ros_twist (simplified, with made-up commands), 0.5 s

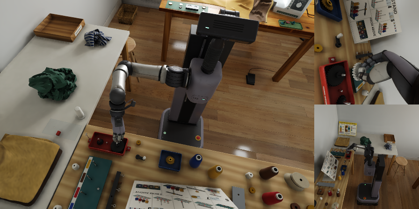R 431 -390 911, 16 -24 -96, 90 43 4, 12, tips 12 27 104, 19 51 104, 6 52 105, -8 36 47. Base. Camera 761 -202 1728, -55 -3 -83, -14 99 6

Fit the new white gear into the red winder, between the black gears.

twist: {linear: {x: -0.003, y: -0.102, z: -0.077}, angular: {x: 0.01, y: 0.00, z: -0.02}}
gripper: {position: 0.000}
thumb: {thumb_x: 0.000, thumb_y: 0.000, thumb_z: 0.000}
index: {index_x: 0.000, index_y: 0.000, index_z: 0.000}
middle: {middle_x: 0.000, middle_y: 0.000, middle_z: 0.000}
ring: {ring_x: 0.000, ring_y: 0.000, ring_z: 0.000}
cmd_vel: {linear: {x: 0.000, y: 0.000}, angular: {z: 0.000}}
